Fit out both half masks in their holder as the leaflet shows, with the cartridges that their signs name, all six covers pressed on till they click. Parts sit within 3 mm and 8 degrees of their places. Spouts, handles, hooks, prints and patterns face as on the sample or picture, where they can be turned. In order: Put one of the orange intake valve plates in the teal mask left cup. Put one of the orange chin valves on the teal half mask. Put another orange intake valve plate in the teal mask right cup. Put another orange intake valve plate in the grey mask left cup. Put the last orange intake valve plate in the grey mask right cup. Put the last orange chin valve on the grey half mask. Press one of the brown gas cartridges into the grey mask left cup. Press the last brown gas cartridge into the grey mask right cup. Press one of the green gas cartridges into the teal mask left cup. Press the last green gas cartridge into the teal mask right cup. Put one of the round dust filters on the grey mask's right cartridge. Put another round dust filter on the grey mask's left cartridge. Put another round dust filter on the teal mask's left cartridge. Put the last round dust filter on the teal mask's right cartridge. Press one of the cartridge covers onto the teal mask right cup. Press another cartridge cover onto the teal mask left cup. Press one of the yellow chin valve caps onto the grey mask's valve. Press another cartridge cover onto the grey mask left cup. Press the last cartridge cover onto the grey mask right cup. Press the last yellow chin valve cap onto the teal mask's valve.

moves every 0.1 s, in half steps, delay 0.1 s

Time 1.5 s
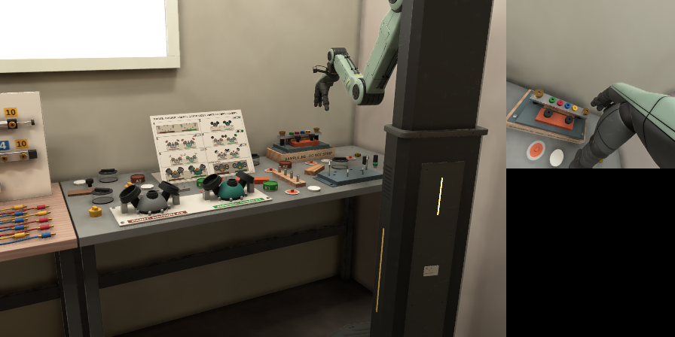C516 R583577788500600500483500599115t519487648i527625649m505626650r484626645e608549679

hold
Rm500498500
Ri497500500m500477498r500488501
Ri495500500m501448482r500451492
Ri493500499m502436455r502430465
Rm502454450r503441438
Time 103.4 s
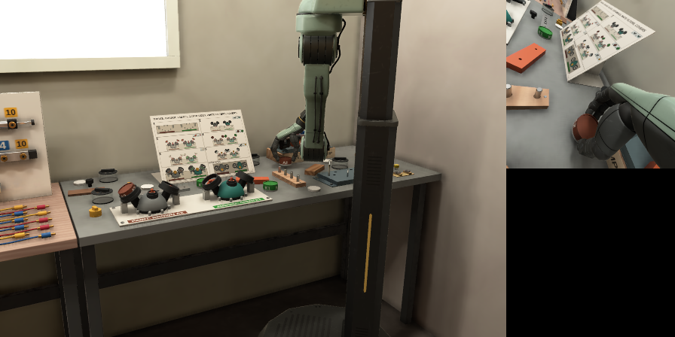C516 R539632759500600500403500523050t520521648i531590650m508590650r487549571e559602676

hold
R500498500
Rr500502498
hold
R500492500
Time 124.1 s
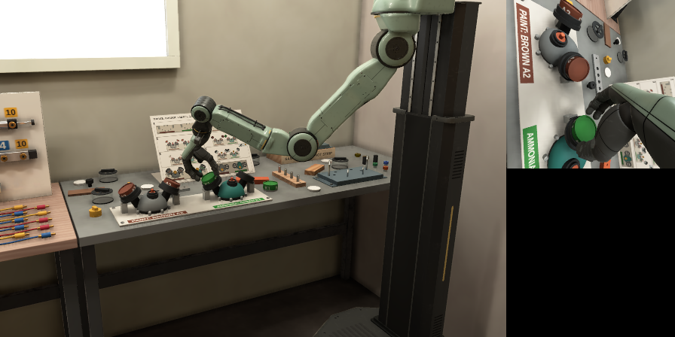C516 R459618649545587521417531547060t519515648i531595650m508594649r487551568e541585621

R517468557498502507500t500493500i500508500m500509501r500499506
R535470575498504513500i500505500r500499506
R556476576496506517500r500499505
R570484567493506519500t501500500r500499503
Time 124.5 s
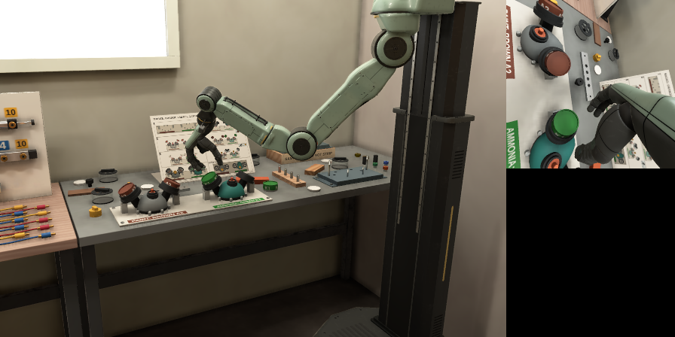C516 R462611661540590519417527548075t519509648i531603650m508603650r487549576e543587627

R581498555492506522500
R588508546492508522500
R595516535493508519500
R597522528493508519500
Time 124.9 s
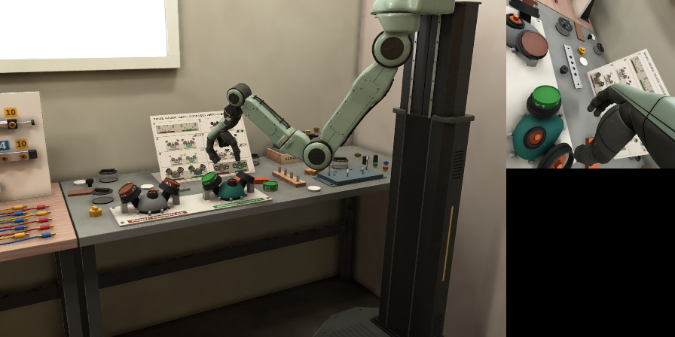C516 R478610673525596512415515551076t520509648i531603650m508604650r487548579e560597632

R595528522491508521500
R596532518491508521500
R594538515491508518500
R590542513492508515500
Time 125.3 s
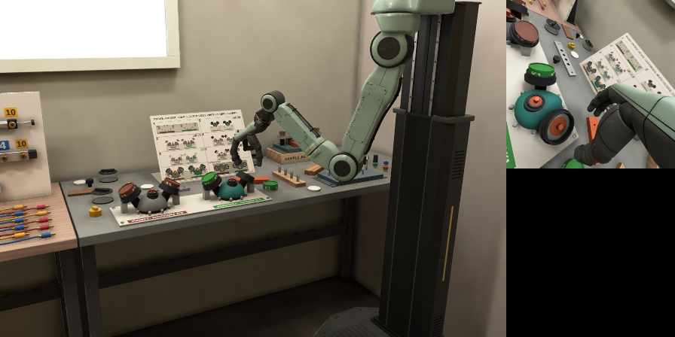C516 R499616678509599505417505555076t520509648i531603650m508604650r487548579e584607629

R577544511495504510500
R560544507497502505500
R537538503
R517526501
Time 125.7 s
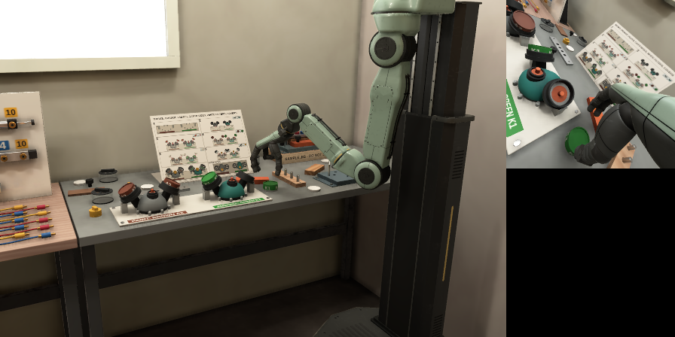C516 R516626680500600500418500558076t520509648i531603650m508604650r487548579e602611620

R506514500
hold
hold
hold
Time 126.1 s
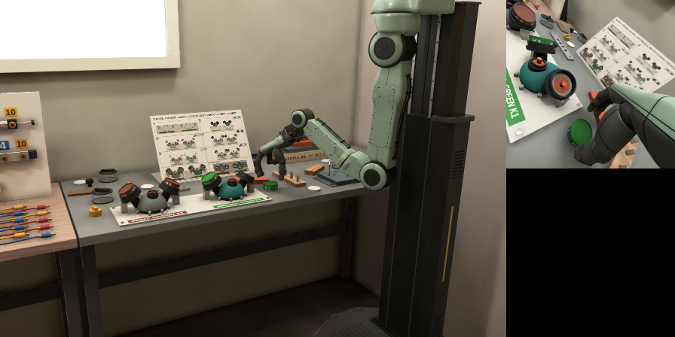C516 R518629681500600500419500558076t520509648i531603650m508604650r487548579e605611618

R501512502
R501522502
R500528500
R500528500t500503500i500498500m500498500
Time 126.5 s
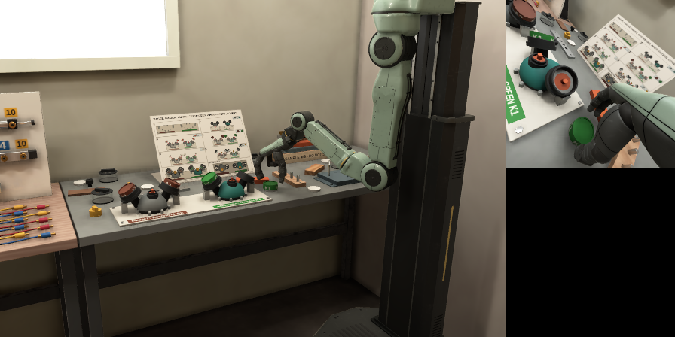C516 R519632681500600500419500558076t520509648i531603650m508604650r487548579e606611618

R500522500t500506500i500494500m500495500
R500514500501500502500t500509500i500491500m500491500
Rt500511500i500489500m500490500
Rt500511500i500489500m500489500
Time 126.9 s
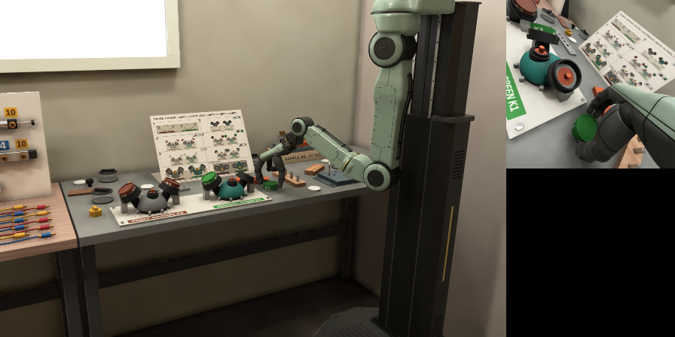C516 R519637681500600500418500558062t520516649i531596650m508597650r487548579e608611616

R500500500t500499500i500500501m500499500
Rt500502500i500499500m500499499r500500499
Rt501510499i499496499m500497499r500500497
Rt501518497i499491498m500491498r500500496
hold
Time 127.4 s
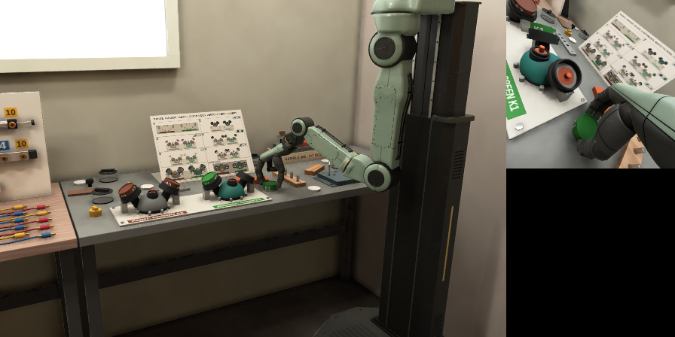C516 R518637681500600500418500558052t520520649i531591650m508591649r487548578e608611616

Ri500490498m500491498r500500497
R500494500i499490499r500500497
R500488500t501516498i499491499r500500497
R500476500r500501497
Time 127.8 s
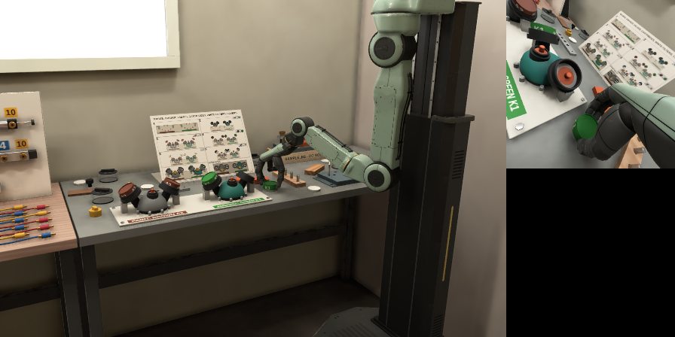C516 R519637681500600500418500558050t520521648i531590650m509590649r487548574e608611616

R500468500r500501497
R500466500
R500470500t501517497r500501497
R500482500
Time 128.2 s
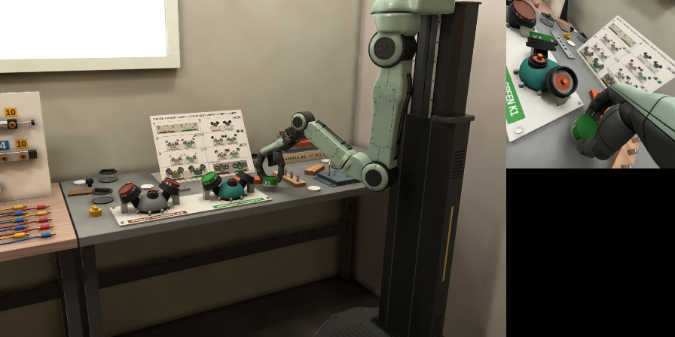C516 R519631681500600500419500558050t520521649i531590650m509590649r487549570e606611618

hold
Rr499502499
hold
R500496500
R496488498
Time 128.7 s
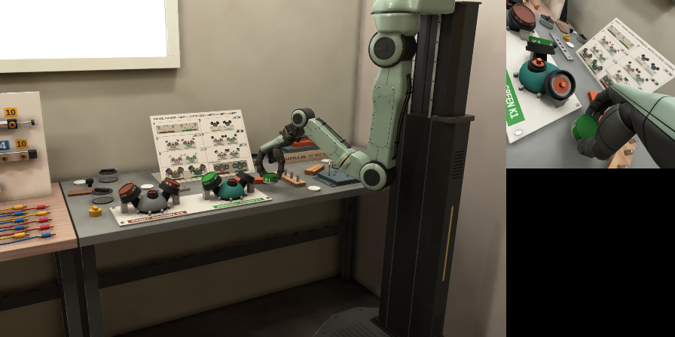C516 R519628681500600500418500558050t520521649i531590650m509590649r486552567e605611618

R493476495500500503500
R487468488496498511500
R480464483494496521500
R475464479492494528500
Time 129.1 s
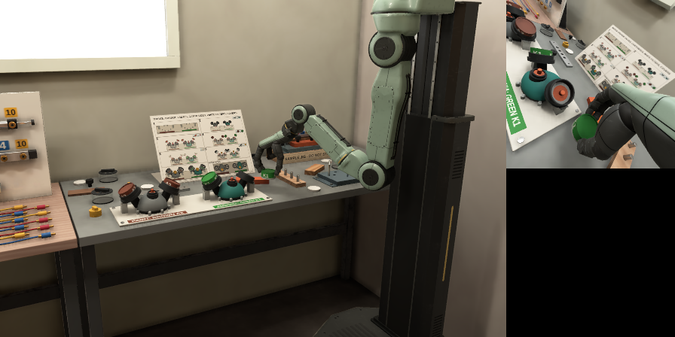C516 R517624679496600499418497557050t520521649i531590650m509590649r486552567e604611619

R471466475490492532500
R470468473492490533500
R469470476493492532500
R471474478494494526500
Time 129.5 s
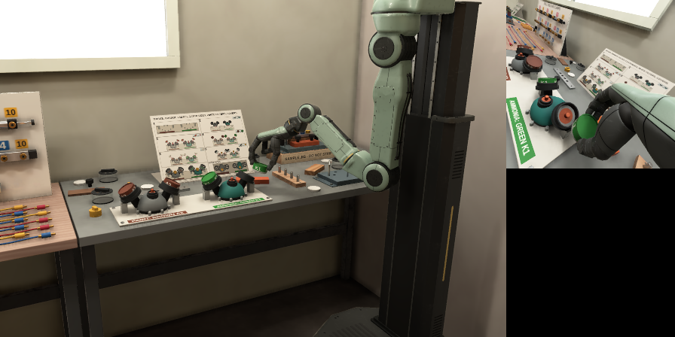C516 R508615673471595492417479553050t520521649i531590650m509590649r486552567e607611617

R471480478496496519500
R475496482498498513500
R481510490
hold
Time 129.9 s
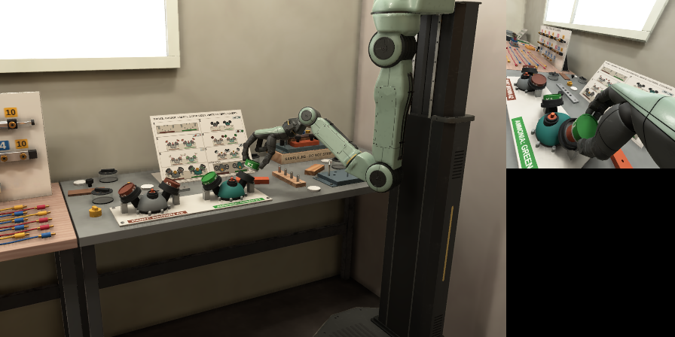C516 R502612669460591488419471551050t520521649i531590650m509590649r486552567e609611615

R499502498
hold
hold
R497506500
R494512500500498500500
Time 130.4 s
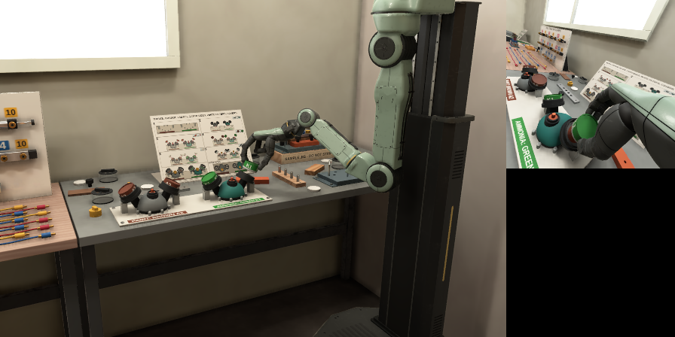C516 R501613668459591488419471551050t520521649i531590650m509590649r486552567e610611615

R493514498
R493512495
R494512492
R491512492498500501500
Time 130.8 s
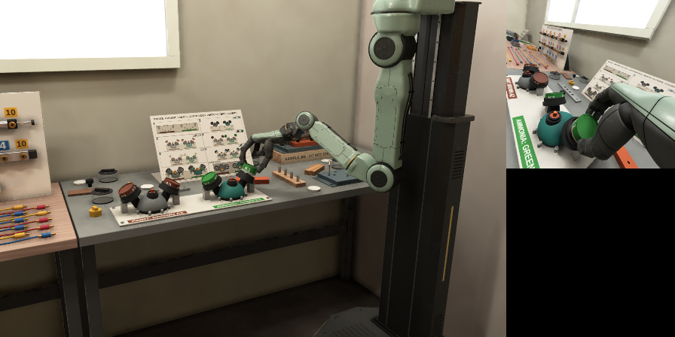C516 R500616668460591488419471550050t520521649i531590650m509590649r486552567e610611614

R492514496494498505500
R494518502490496506500
R493520504490496506500
R491520502493498504500
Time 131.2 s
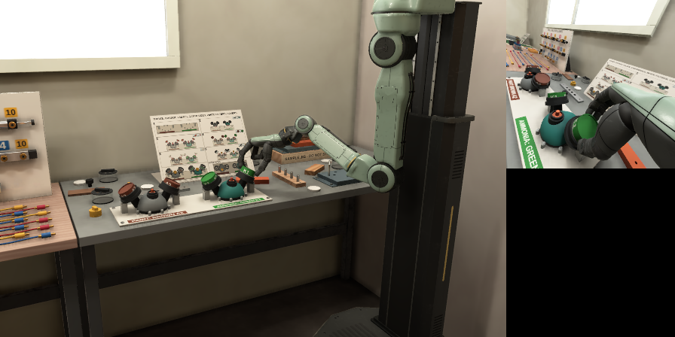C516 R498619667457589483419470551050t519521649i531590650m508590649r486552567e610611614

R492520499
R490518498498500501500
hold
R495516497
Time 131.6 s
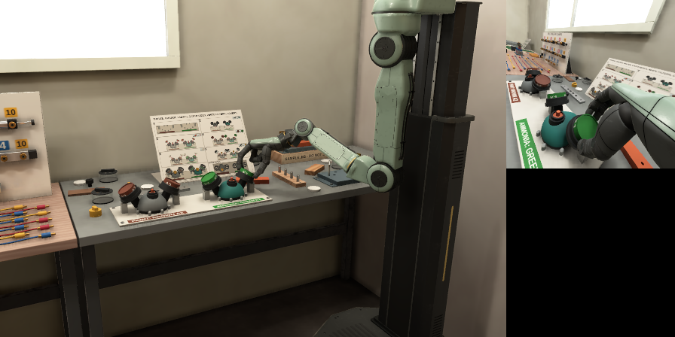C516 R497621668455587480419470551050t519520648i531589650m509589649r486552567e610611614

R493516495
hold
Rt502514499i500495500m499495500
R497510497t501504500i500498500m500498500
R500504497t500499500i500501500m501500500
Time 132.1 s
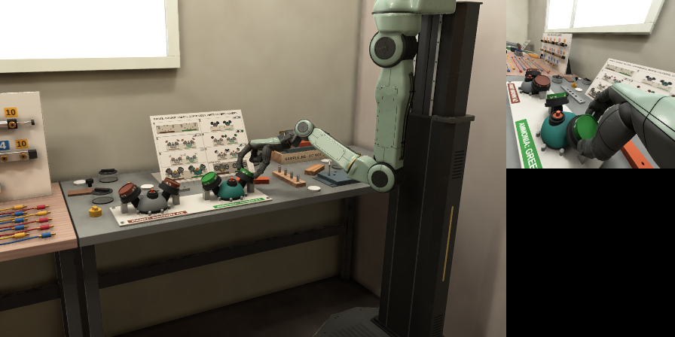C516 R497621668454587480420469551050t519520648i531589650m508589648r486552567e610611614

R502502499m500501500
R503500500t500499500i500501500
R503498500t500499500m500501500
R503496500t500497500i500503500m500503500
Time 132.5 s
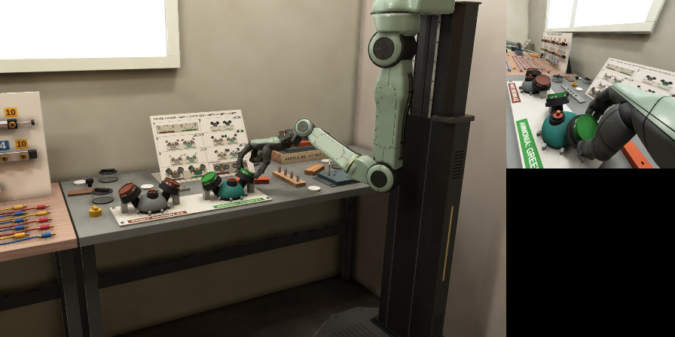C516 R497621667455587480419470551054t519518649i531591650m508591649r486552567e610611614

R505488503t500494500i499508500m500508500r500498503
R510480505500500497500i500508500r501497507
R505480503505500490500m500505501r501497508
R500482500507500484500t500499500m500502501r500499507
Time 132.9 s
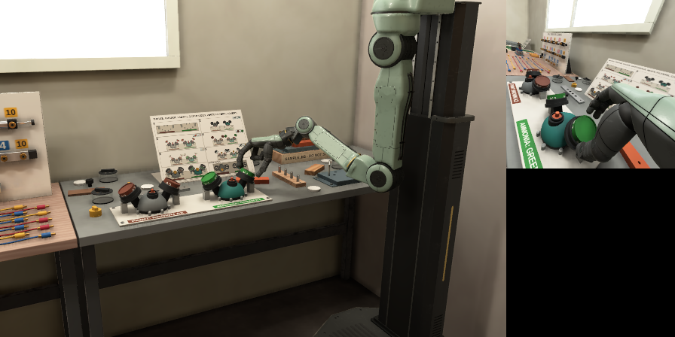C516 R499619668456587480419471551065t519513649i531598650m508597649r486550571e609611615

R496484498509500479500r500500505
R493486498509500479500
R496488498506500485500r500500502
R500488500505500490500
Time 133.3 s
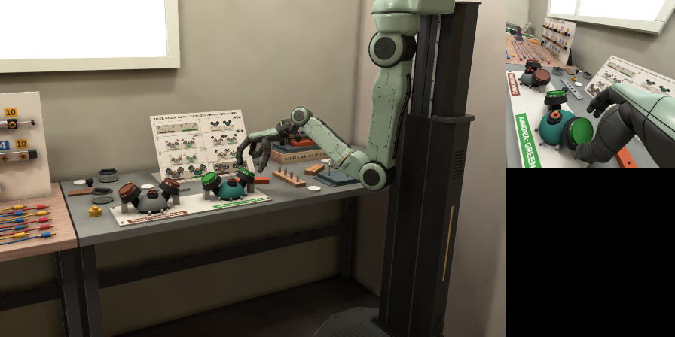C516 R498615668468594485416479549068t519512649i531599650m508599650r487549578e604611619

hold
hold
R500500500
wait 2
Rt501498501i499504501m499494498
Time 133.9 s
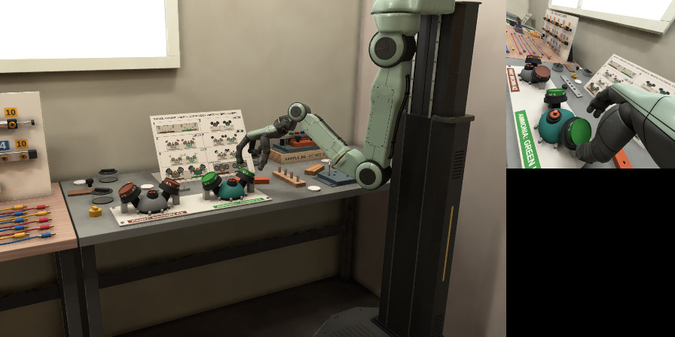C516 R499614668472595487415482549068t519512649i531599650m508599650r486549579e602610621

Rt500490501i495512501m498478487
Rt500481500i493520500m498462468
Rt500479498i491517498m500462454
Ri493512497m503478456
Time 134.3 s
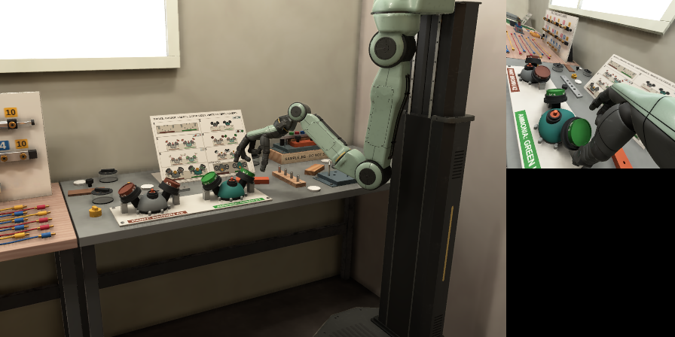C516 R499614668472595487415482549075t519498649i525617651m505567626r486549579e602610621

Rt501493498
hold
Rt500499500m500500497
hold
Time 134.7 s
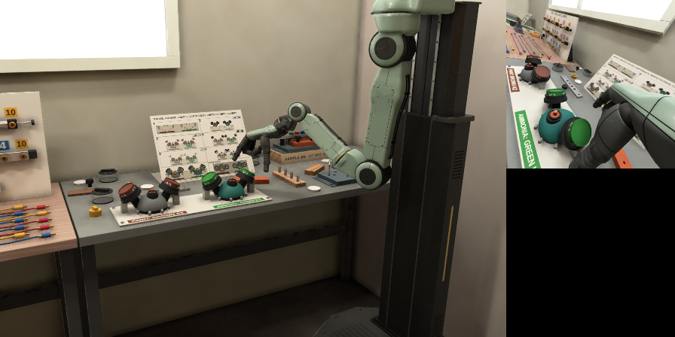C516 R499614668472595487415481549082t520488647i520625648m508553591r486549579e602610621

Rt500504501i500495501
R507496505t500510501i500490501
R514490514t500512501i500488501
R527488532499502498500t500512500i500489500
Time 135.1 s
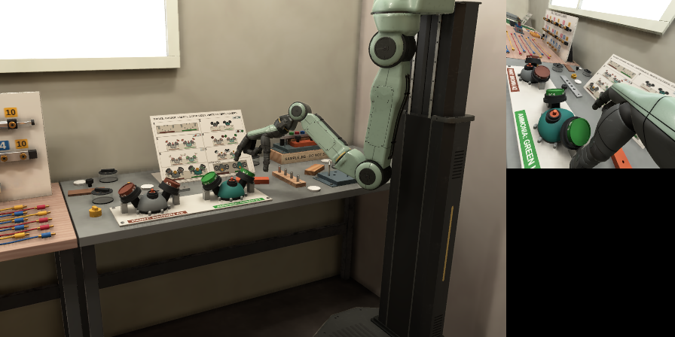C516 R499614669472595487415482549075t520492648i520619649m508553590r486549579e602610621

R540488550499504498500t500511500i500490500
R553490565497510497500t500511500i500490500
R562492576498516494500t500509497i500490494
R563494578496524493500t500510491i500489488
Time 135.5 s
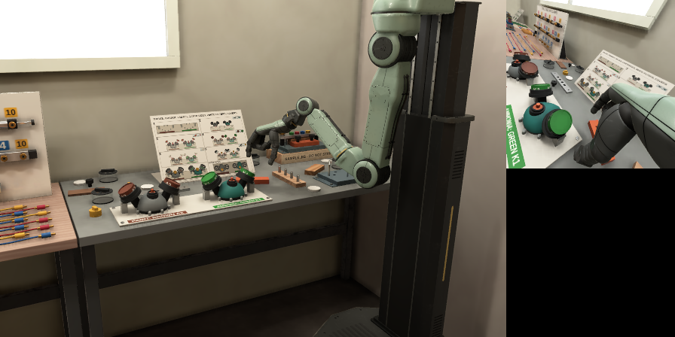C516 R510611681473595487417484554051t520508649i520603649m508553590r486549579e601610623

R560496575494530490500t501510484i500495491
R556496573494532490500t501506490i501497492
R552498568495534488500t500501496i501498495
R551498567495534488500t500501496i500500499
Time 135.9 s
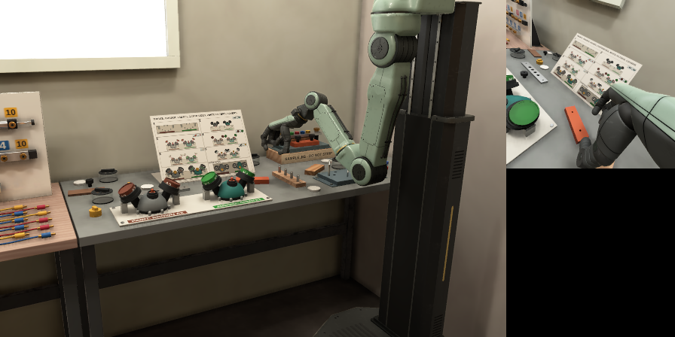C516 R523610698476596489431491571034t521520635i520593637m508553590r486549579e599610628

R553498565497534490500t500501497i500499498
R553498565498536488500
R551500567498536488500
R551500567497534490500
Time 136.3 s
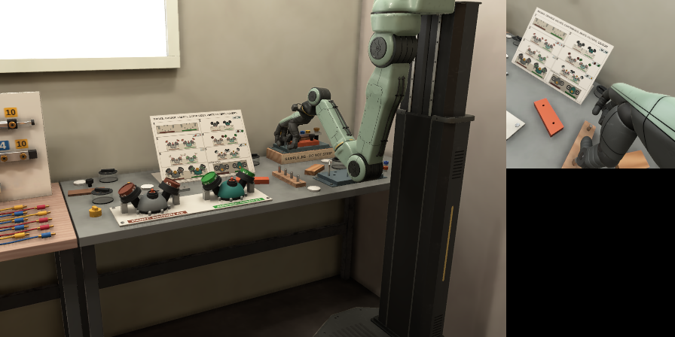C516 R535610713481598491452499588033t521521632i521592634m508553590r486549579e598609634

R551502567497534490500
R551504567499536490500
R553506565499536490500
R551506567499536490500
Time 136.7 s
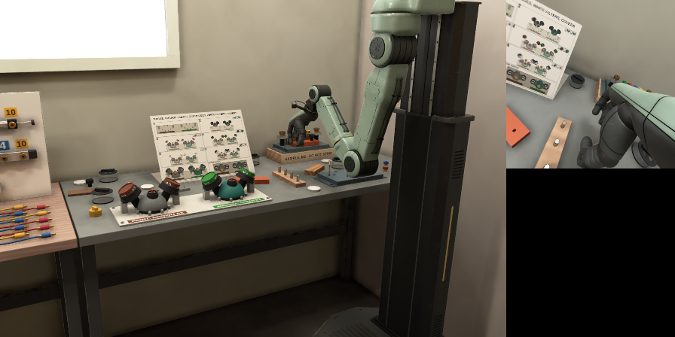C516 R547610728485599493477503597033t520521632i521592634m508553590r486549579e596607641

R550508565499536490500
R550512565501536492500
R551514567501534492500
R550518565501534492500
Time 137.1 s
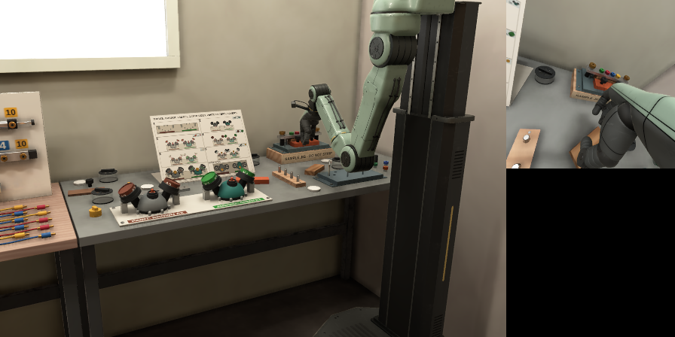C516 R558613742489599495504506600033t521521632i521592634m508553590r486549579e594604649

R550520565501536492500
R549522564502536490500
R549524564504536492500
R550528565504534492500
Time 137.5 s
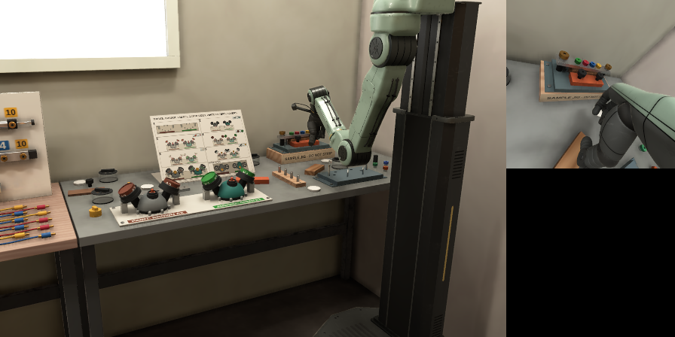C516 R569617755494600496527505596033t521521632i521592634m508553590r486549579e593601657

R551532567504532492500
R554538570503530495500
R556544573503524495500
R553546565503516495500
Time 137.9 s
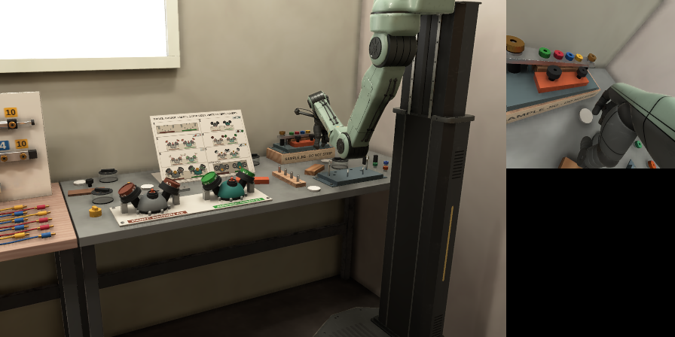C516 R582625772498600498552503585033t521521632i521592634m508553590r486549579e593597666

R544546555503510497500
R529540538
R515532521
R505520509
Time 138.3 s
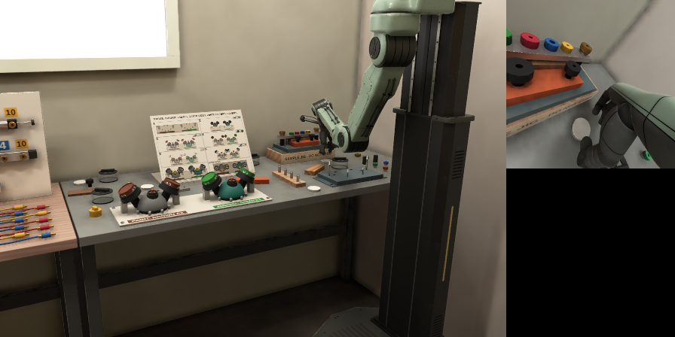C516 R591634783499600499558502582033t521521632i521592634m508553590r486549579e595592673

hold
hold
hold
hold
